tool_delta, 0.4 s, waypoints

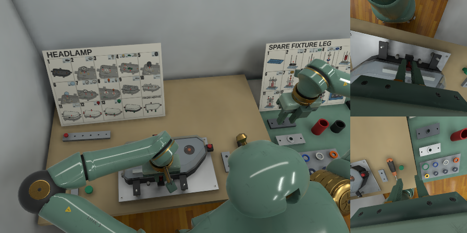R 392 694 481, 0 100 2, 99 0 14, 32. L -15 818 325, -1 100 0, -99 -1 -14, 14. Base. Camera 902, 3 82 57, 100 -4 0

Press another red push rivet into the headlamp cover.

R500500500 L494501476500499500486 B500500500
